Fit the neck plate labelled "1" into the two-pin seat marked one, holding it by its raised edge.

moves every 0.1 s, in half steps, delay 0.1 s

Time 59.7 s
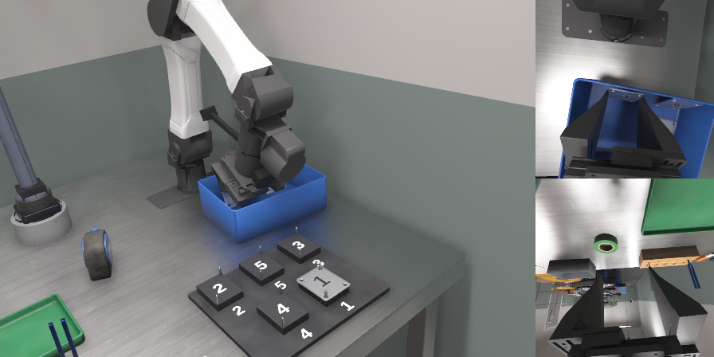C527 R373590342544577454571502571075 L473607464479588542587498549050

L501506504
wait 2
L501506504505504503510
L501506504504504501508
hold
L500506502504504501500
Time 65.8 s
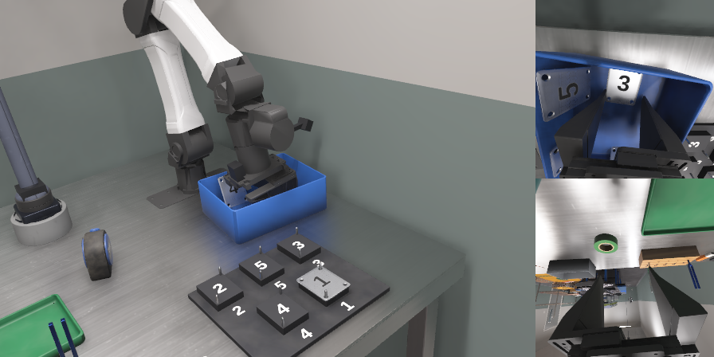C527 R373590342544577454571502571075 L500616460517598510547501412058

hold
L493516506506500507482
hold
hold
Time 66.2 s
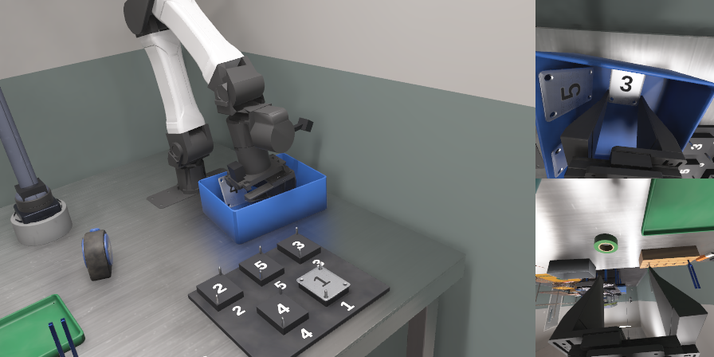C527 R373590342544577454571502571075 L499616461516598512547504412041

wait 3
L496512499
L493500495499498504500
L490486492497498503500
L486476491497498505500
L484468491
L487464489497500503500
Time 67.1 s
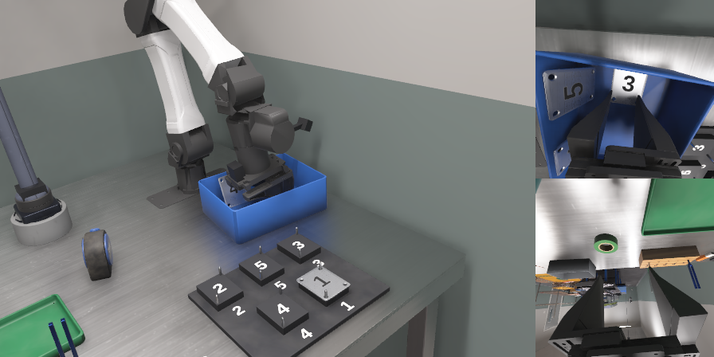C527 R373590342544577454571502571075 L499616461515598513547504412040

L493464485494500499500
L495472489
L498480490
L498486492496498499500
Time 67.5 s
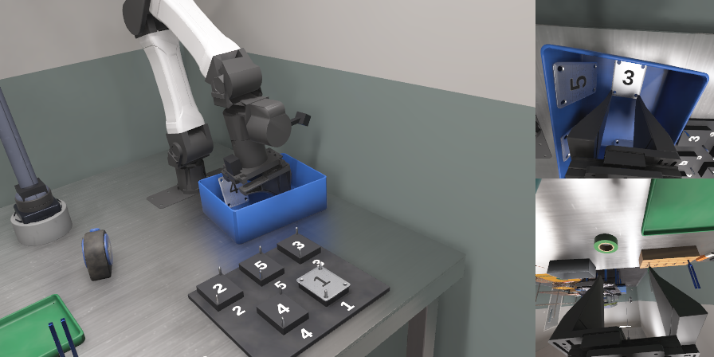C527 R373590342544577454571502571075 L498613460515598512546504412040

hold
hold
L508504488492498500519
L513516485488498501500
L515524486
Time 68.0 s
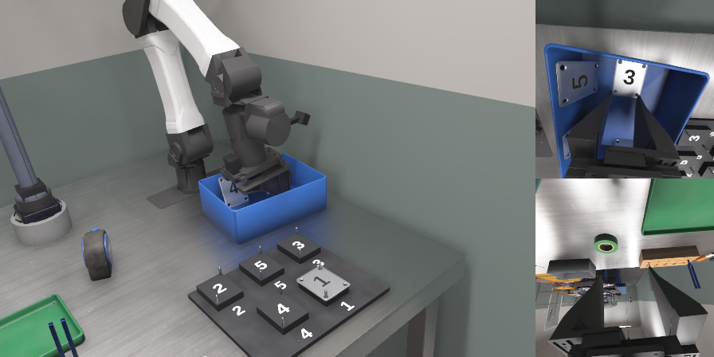C527 R373590342544577454571502571075 L498612460515598512547504412047

L514528489488498501500
L509532494492498502500
L500532500
L497526503499500504500
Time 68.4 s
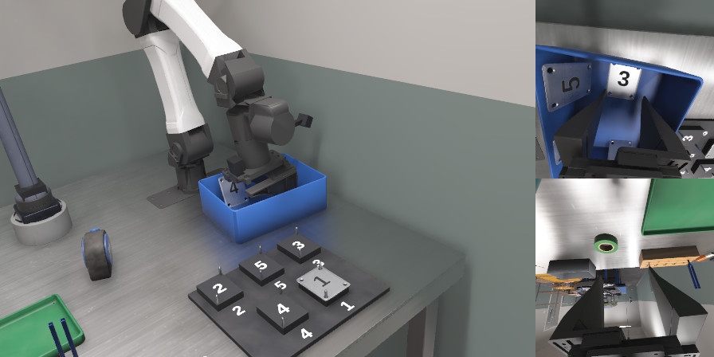C527 R373590342544577454571502571075 L500614459515598508549500413059

L497520503
hold
hold
hold
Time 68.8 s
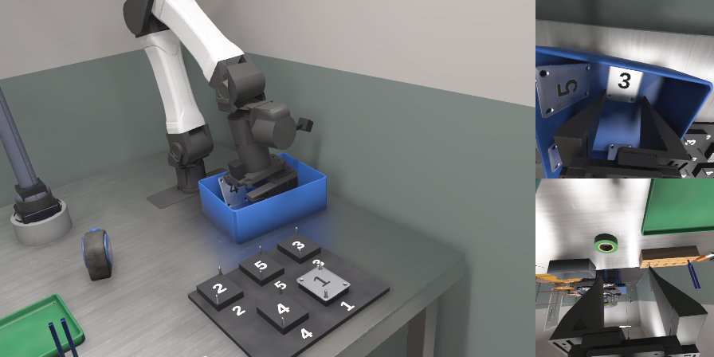C527 R373590342544577454571502571075 L500616459515599508549500413059

L493510504503500505500
L489510507506500507500
L490512508508500508500
L488512509
L488514509508500508500
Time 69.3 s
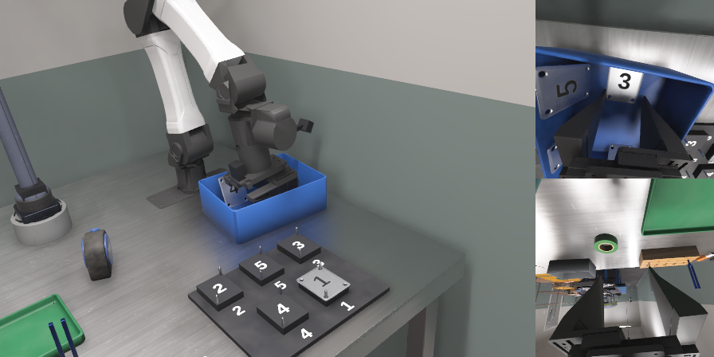C527 R373590342544577454571502571075 L499616459514599508549500413059

L488516511508500510500
hold
L488516511
hold
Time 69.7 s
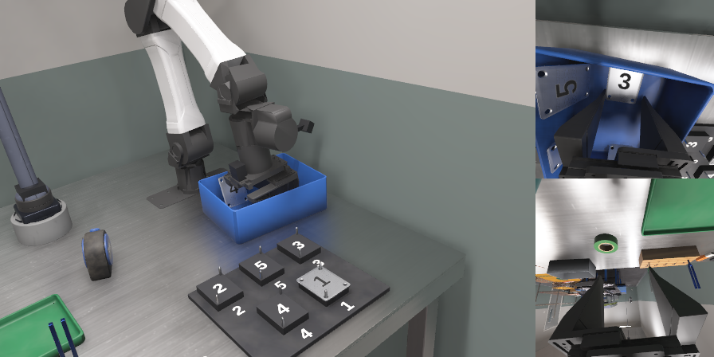C527 R373590342544577454571502571075 L499616459513599509549502413059

hold
L489506507503500503500
L491500504500500500504
L489498507
L486498511500500502500
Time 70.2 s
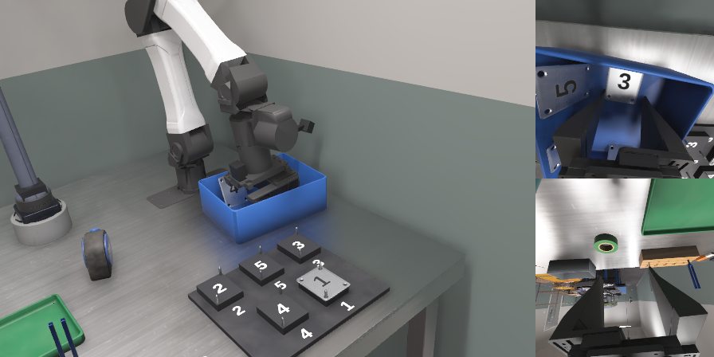C527 R373590342544577454571502571075 L499616459514599509549502413063

L486498511503500503500
L486500511
L486506511505500505500
L487512513506500507500
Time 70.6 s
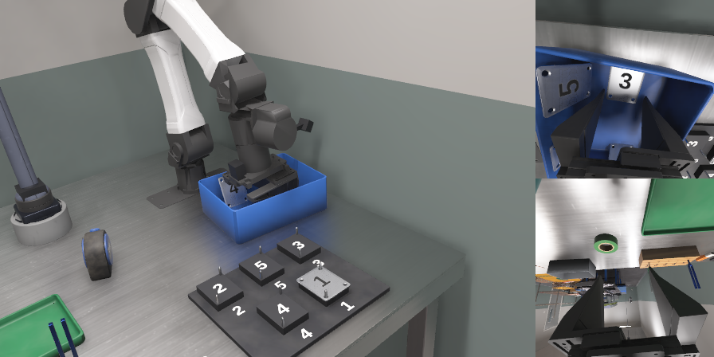C527 R373590342544577454571502571075 L499616459514599509549502413063

L487514513506500507500
L487516513508498508500
L487518513
L487516513508500508500
hold
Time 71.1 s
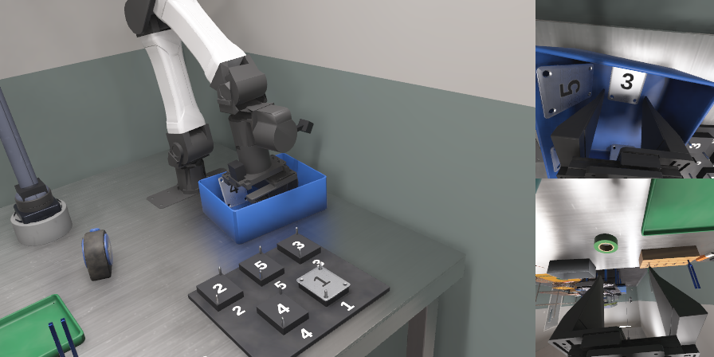C527 R373590342544577454571502571075 L499616460512599510549503413063

hold
L490510510505500505477
hold
hold
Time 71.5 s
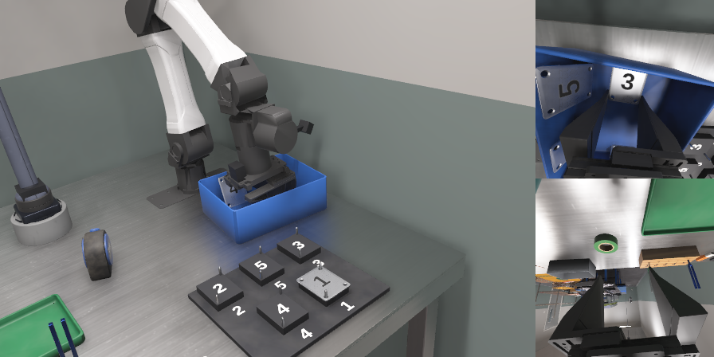C527 R373590342544577454571502571075 L499617460512599511549504413051

hold
L488510511
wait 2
L497500503500500500500
L501490496497500497500
L495482495498498498500
L489472496500498500500
L487464495
L490458492
L499458488495498497500
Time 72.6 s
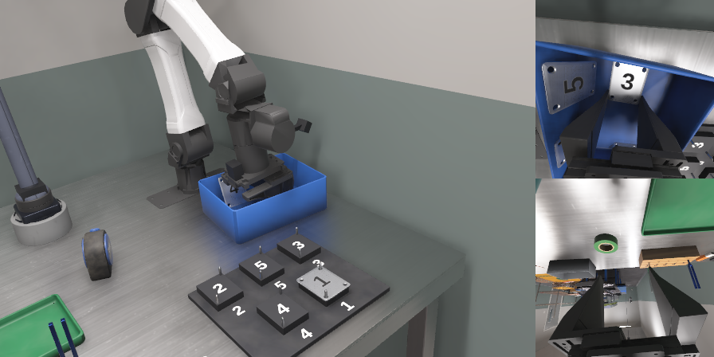C527 R373590342544577454571502571075 L497615460511599512548505413051

L505462487
L506470490
L506476490495498497500
hold
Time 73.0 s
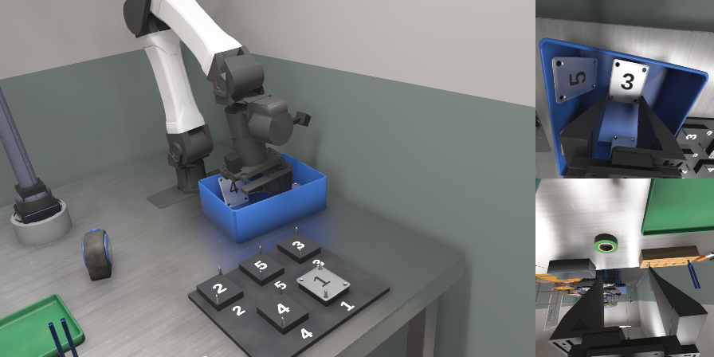C527 R373590342544577454571502571075 L497612459512599511549504413051

hold
L485452499500484500500
L472422502502468502500
L472400492502452500500
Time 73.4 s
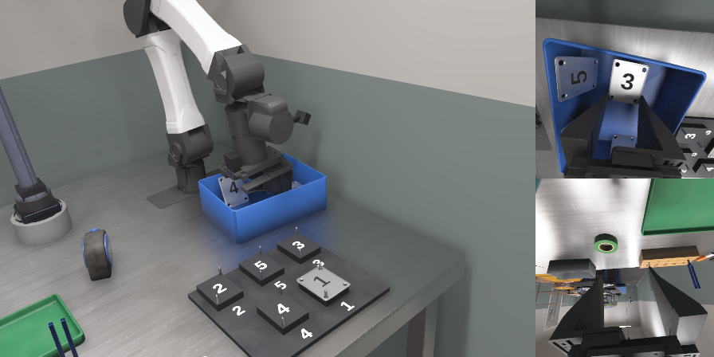C527 R373590342544577454571502571075 L497611459511599512550504413051

L479394478499438496500
L485408469502426498500
L488432464504418501500
L488454456507412503500
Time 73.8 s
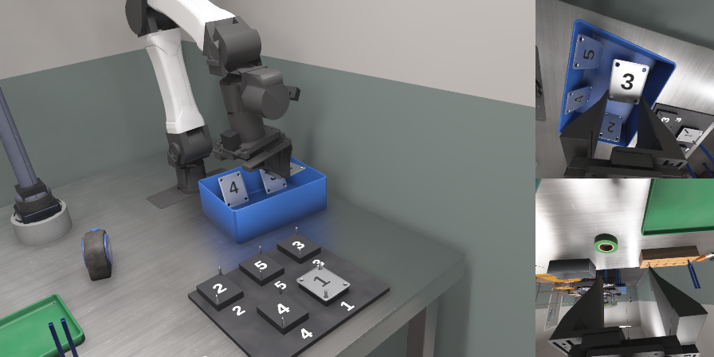C527 R373590342544577454571502571075 L496597454512599511566500425051

L489468449505410503500
L489474441502408502500
L491478434502408500500
L494486430502410498500
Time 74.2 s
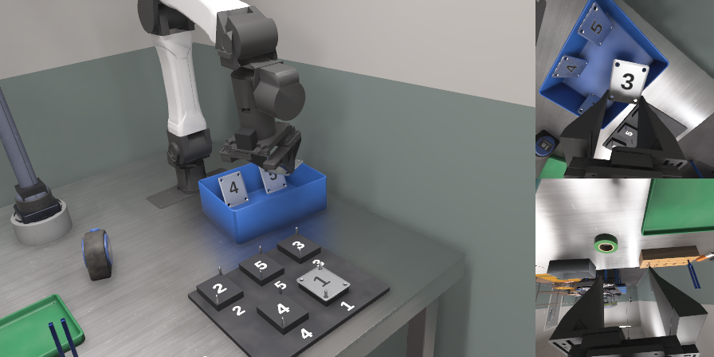C527 R373590342544577454571502571075 L497593447507599515585502448051

L498494427502410500500
L501502424502412500500
L503508421502414500500
L505516423502412500500
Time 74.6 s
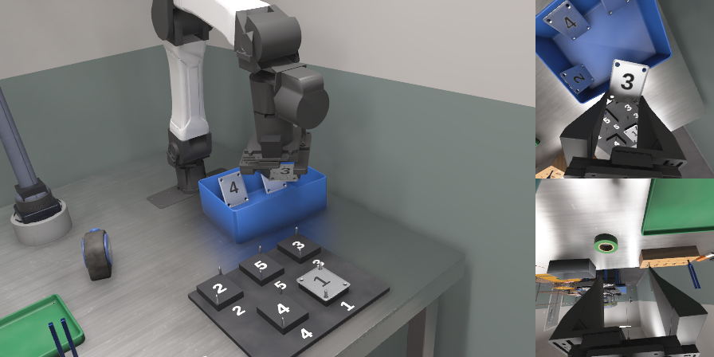C527 R373590342544577454571502571075 L499592436503599516599500484051

L506522425502408500500
L506528427502408500500
L508532426500408500500
L513536431500412498500
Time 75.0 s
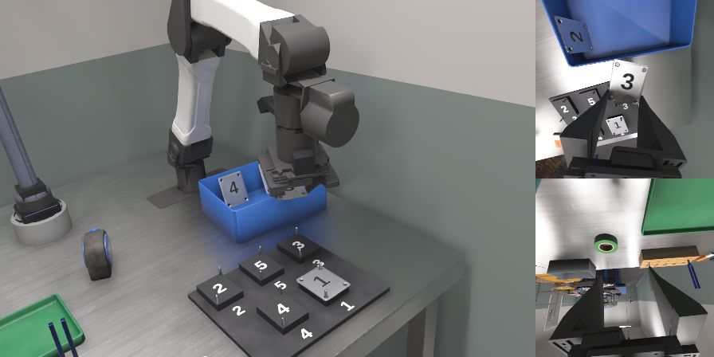C527 R373590342544577454571502571075 L502595425499599516598498519051

L519538440500418498500
L520540450500432500500
L518540461502448502500
L511538469503464503500
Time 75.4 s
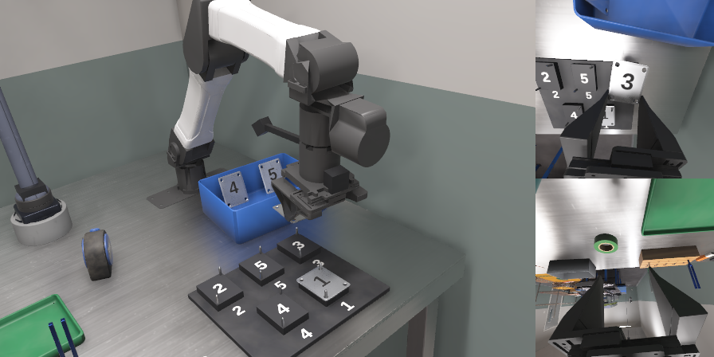C527 R373590342544577454571502571075 L505599416496599513587497548051

L506538474
L500532473500486502500
L500528473498492500500
L501520475496496499500
